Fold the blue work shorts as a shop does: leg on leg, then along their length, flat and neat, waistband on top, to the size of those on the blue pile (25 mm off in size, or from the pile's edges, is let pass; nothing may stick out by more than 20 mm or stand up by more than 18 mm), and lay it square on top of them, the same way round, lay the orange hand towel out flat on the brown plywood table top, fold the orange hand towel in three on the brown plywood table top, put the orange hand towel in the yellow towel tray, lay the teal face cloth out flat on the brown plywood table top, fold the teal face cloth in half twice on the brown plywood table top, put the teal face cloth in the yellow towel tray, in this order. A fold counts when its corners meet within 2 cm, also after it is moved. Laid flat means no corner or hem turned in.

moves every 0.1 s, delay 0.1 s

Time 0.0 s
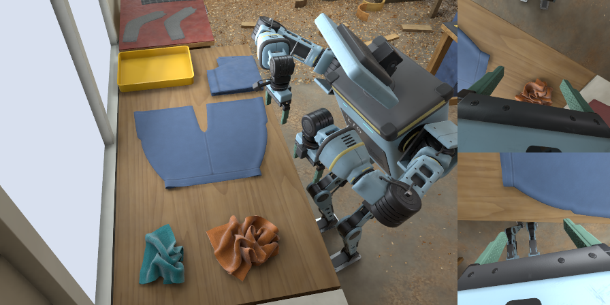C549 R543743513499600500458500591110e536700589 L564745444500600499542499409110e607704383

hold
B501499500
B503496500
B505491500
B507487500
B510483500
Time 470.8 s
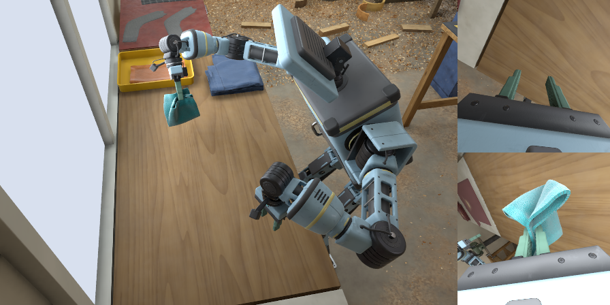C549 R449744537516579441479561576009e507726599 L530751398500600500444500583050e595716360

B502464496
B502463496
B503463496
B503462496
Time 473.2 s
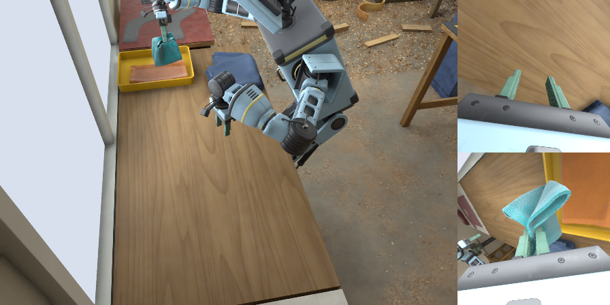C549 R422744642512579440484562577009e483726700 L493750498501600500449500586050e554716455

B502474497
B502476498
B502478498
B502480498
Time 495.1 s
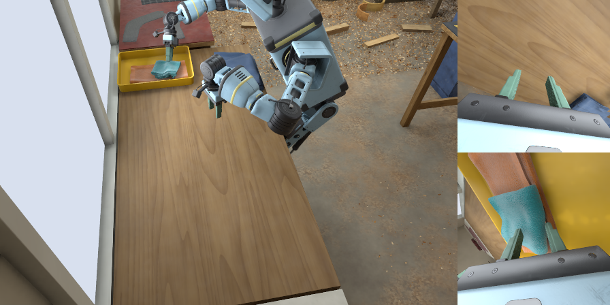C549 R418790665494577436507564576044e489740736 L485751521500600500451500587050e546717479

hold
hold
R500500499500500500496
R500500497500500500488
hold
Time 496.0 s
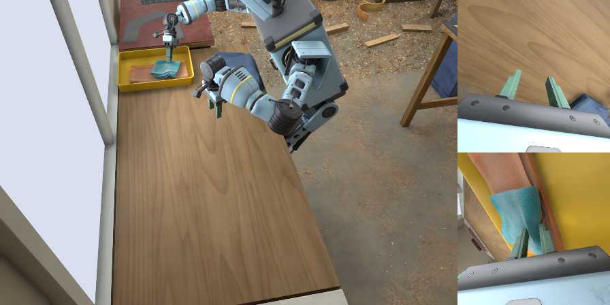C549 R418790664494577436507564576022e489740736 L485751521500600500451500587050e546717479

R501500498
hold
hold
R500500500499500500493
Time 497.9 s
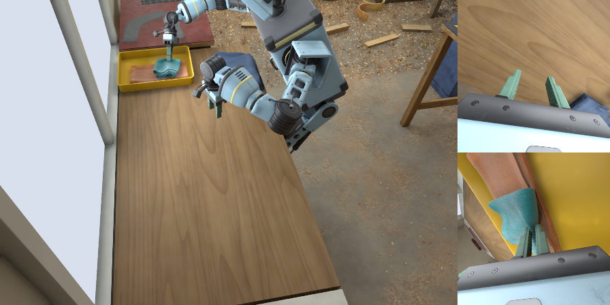C549 R418789667494577436508564576009e489739737 L485751521501600500451500587050e546716479

R500494506502499500500
R500494505502499500500
R500494504
R500495503501499500500
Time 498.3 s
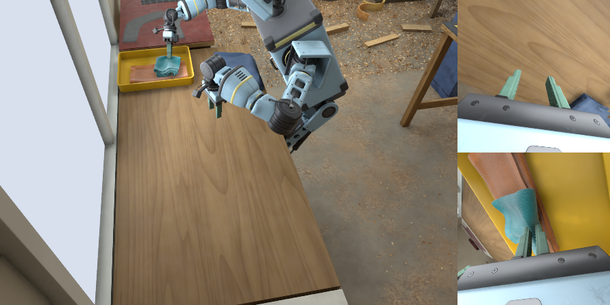C549 R418787670495578438507562578009e490737738 L485751521500600500451500587050e546716479

hold
hold
R500500500
hold
R500499500501500500500
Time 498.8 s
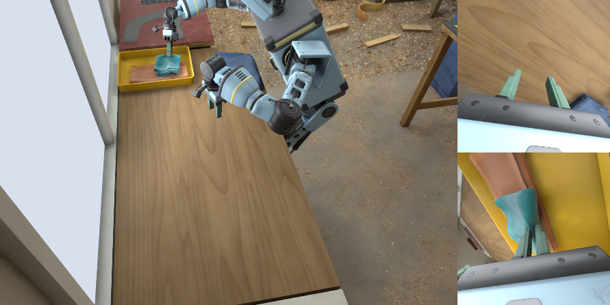C549 R418785671496579438506562578009e490737738 L485751521500600500451500587050e546716479

R500495499503500500500
R500491498505499500500
R500486497507498500500
R499482495509498500500
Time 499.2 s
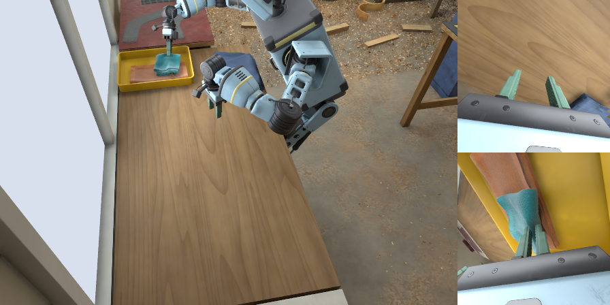C549 R418782670496582443506558582009e489735737 L485751521500600500451500587050e546716479

R500481493510498499500
R500482492510498499500
R500483491510498500500
R500484491510497500500
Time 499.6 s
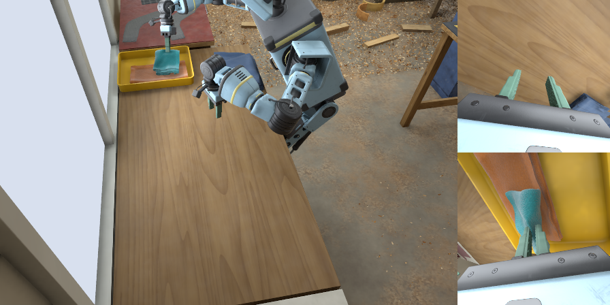C549 R418774667498589455504545589009e485730733 L485751521501600500451500587050e546716479

R499485490511497500500
R499485488511497500500
R500485486511497500500
R500486485511497500500
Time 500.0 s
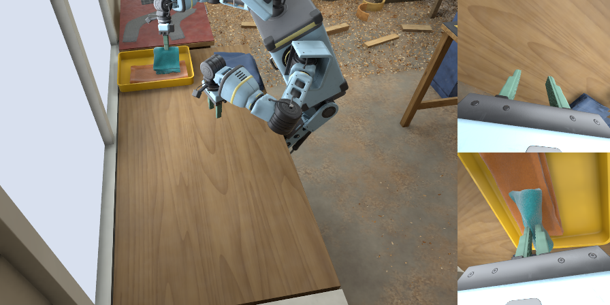C549 R418768662500595469500531595009e480725727 L485751521501600500451500587050e546716479

R499488485510497500500e488484478
R499489484510498500500
R500489484511498501500
R500489483510497501500
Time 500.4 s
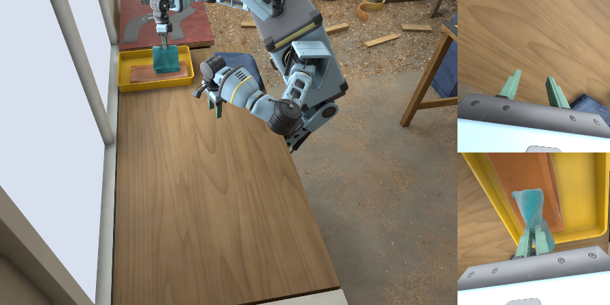C549 R417762656501599484496516599009e474719717 L485751521501600500451500587050e546717479

R500491483510497501500
R500492482511497501500
R500493482511498501500
R500493482511498501500
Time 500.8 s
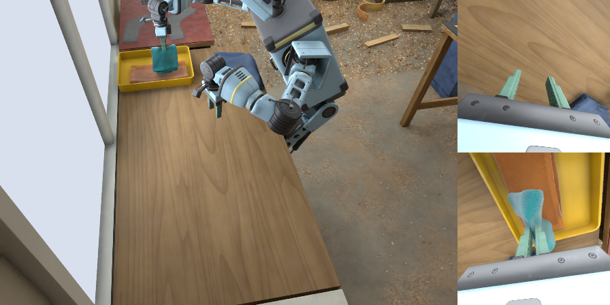C549 R418758648500600500492500600008e470714705 L485750521500600500451500587050e546717479

R500495482511497501500
R500496482511497501500
R499497485510498501500
R500498489508498501500
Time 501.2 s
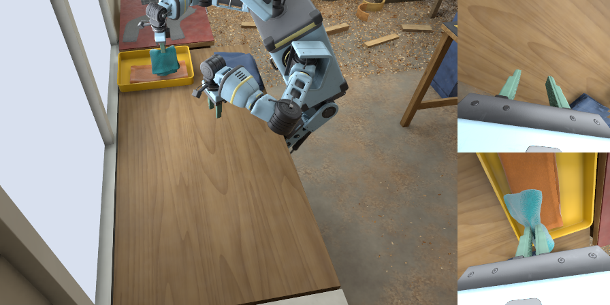C549 R417756640498599516489484598008e468710692 L485751521501600500451500587050e546717479

R500499495
hold
hold
hold
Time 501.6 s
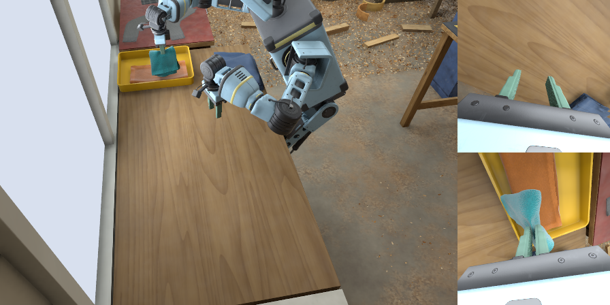C549 R417756638497598521488479597008e467709686 L485750521500600500451500587050e546717479

hold
hold
hold
hold
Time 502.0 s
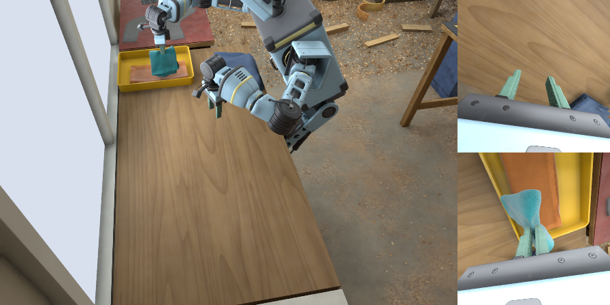C549 R417756638497598521488479597008e467709686 L485751521500600500451500587050e546717479

hold
hold
hold
hold
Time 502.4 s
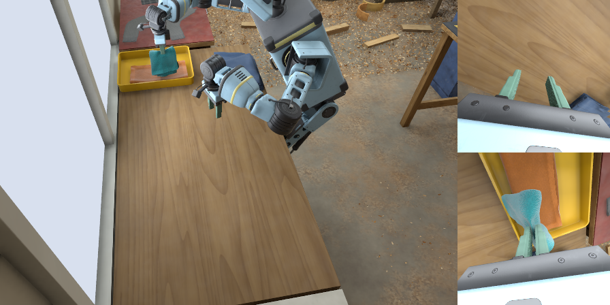C549 R417756638497598521488479597008e467709686 L485751521500600500451500587050e546717479

hold
hold
hold
hold
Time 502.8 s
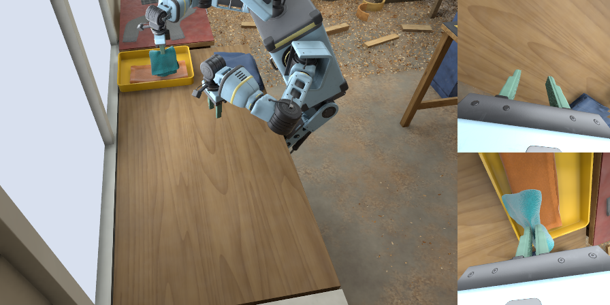C549 R417756638497598521488479597008e467709686 L485751521500600500451500587050e546717479

hold
hold
hold
L498502510501501503500
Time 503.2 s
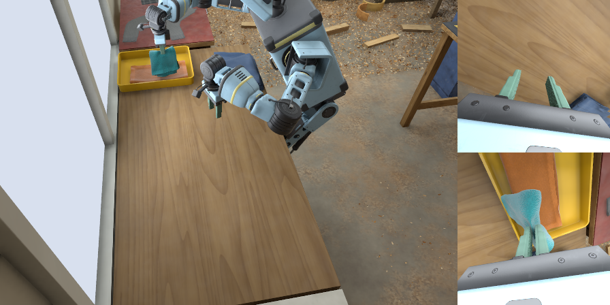C549 R417756638497598521488479597008e467709686 L485751521500600500451500587050e546717479

L495504521501502506504
L492506533501502510500
L489507542502503513506
L489508546503504514500
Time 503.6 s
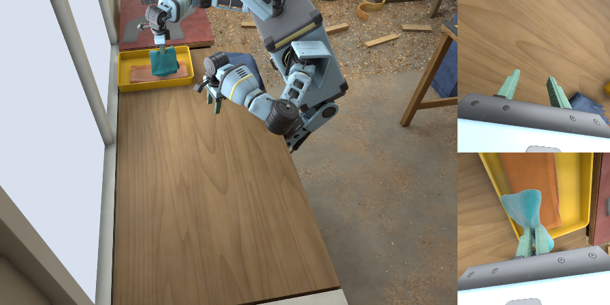C549 R417756638497598521488479597008e467709686 L482753532489599502453493588056e543717480

L489508547503504514503e482501508
L489508547503504514500e479502510
L489507547503503515500e476504513
L489508546502503514500e473505515
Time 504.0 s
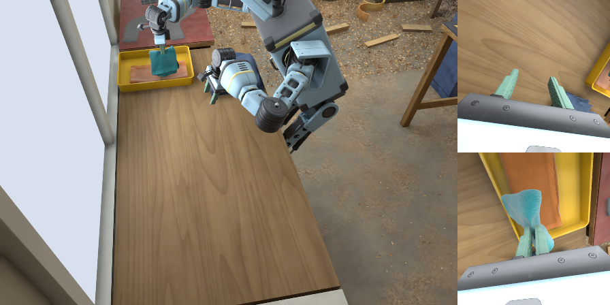C549 R417756638497598521488479597008e467709686 L477756552469595507462481590059e535718483

L489508547502504514505e470505519
L489508547503504514500e470508521
L490507546503504514500e470509524
L490506546503504514500
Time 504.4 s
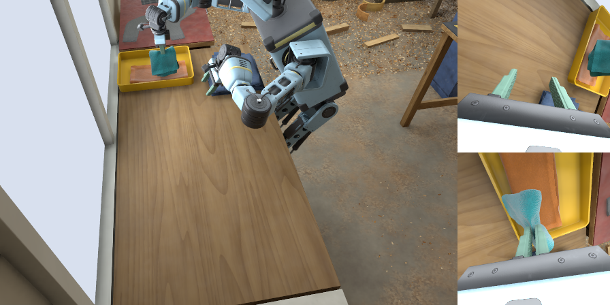C549 R417756638497598521488479597008e467709686 L472759573450586512472470591064e522721491

L490507547503504515505
L490507547502503515500
L490506546502503514500e471513536
L489506547502504514500e474512538
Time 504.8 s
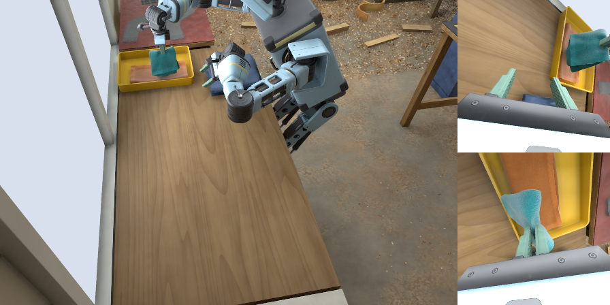C549 R417756638497598521488479597008e467709686 L468762593433572518484462591069e509727504

L490506547503504515505e478516539
L491506546503504515500e481516539
L491506545502504514500e483515540
L492504540502503512500e486508536
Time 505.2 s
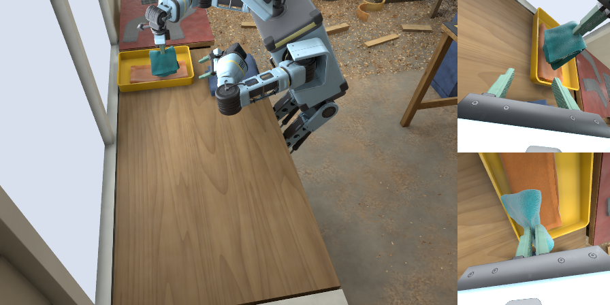C549 R417756638497598521488479597008e467709686 L464765614421556525498457590074e498733522

L494503534502502510500e485477534
L495503531502503510503e485443543
L495503527501503509500e490431550
L495503522501502506500e497441547
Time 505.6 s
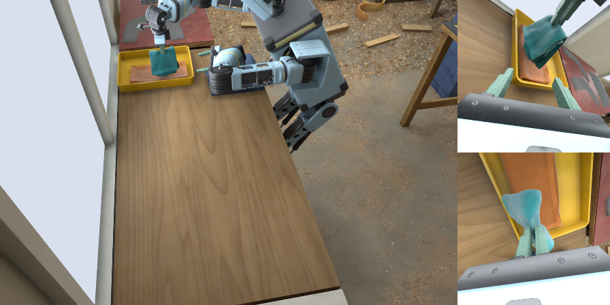C549 R417756638497598521488479597008e467709686 L461767629414541530509455589077e492724539

L497502513501501504500e500466533
hold
hold
L500499499
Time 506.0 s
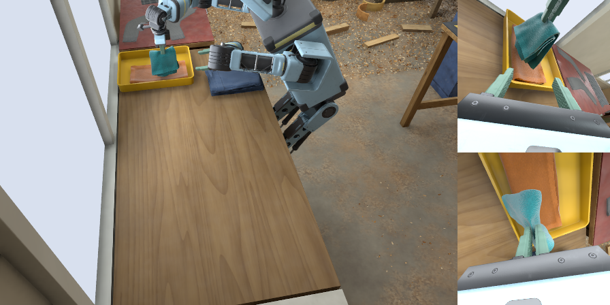C549 R417756638497598521488479597008e467709686 L460767633412536531513455588077e491708553

hold
hold
hold
hold
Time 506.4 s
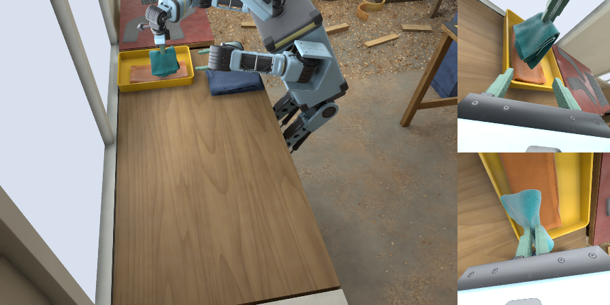C549 R417756638497598521488479597008e467709686 L460767633412537531513455588077e491708552

hold
hold
hold
hold
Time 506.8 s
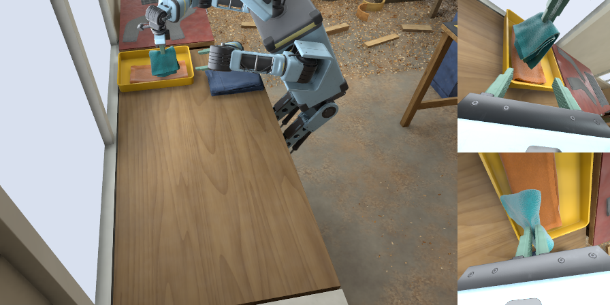C549 R417756638497598521488479597008e467709686 L460767633412537531513455588077e491708552

hold
hold
hold
hold
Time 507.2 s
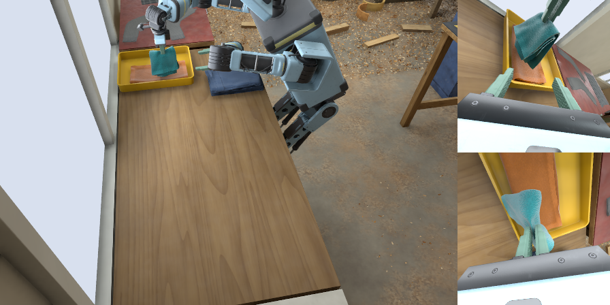C549 R417756638497598521488479597008e467709686 L460767633412537531513455588077e491708552

hold
hold
hold
hold
